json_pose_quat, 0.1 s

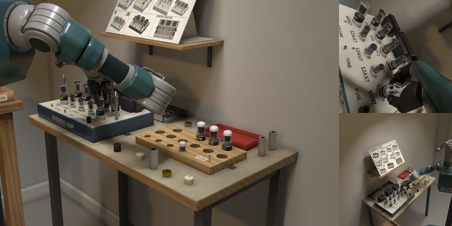R 451 -56 917, 3 -12 -99, 97 24 0, 19, tips 14 30 124, 25 64 126, 6 63 125, -10 42 56, -22 42 51. Base. Camera -825 -877 1361, 87 38 -31, 40 -92 1
{"arm": {"position": [0.451, -0.056, 0.917], "rotation": [0.051, 0.617, 0.784, -0.038], "gripper": 0.019, "thumb": [0.014, 0.030, 0.124], "index": [0.025, 0.064, 0.126], "middle": [0.006, 0.063, 0.125], "ring": [-0.010, 0.042, 0.056], "little": [-0.022, 0.042, 0.051]}, "base": [0.000, 0.000, 0.000]}

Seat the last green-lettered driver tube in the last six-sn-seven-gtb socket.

{"arm": {"position": [0.451, -0.056, 0.915], "rotation": [0.048, 0.616, 0.785, -0.043], "gripper": 0.005, "thumb": [0.015, 0.040, 0.121], "index": [0.024, 0.059, 0.124], "middle": [0.006, 0.058, 0.123], "ring": [-0.010, 0.042, 0.057], "little": [-0.021, 0.041, 0.051]}}
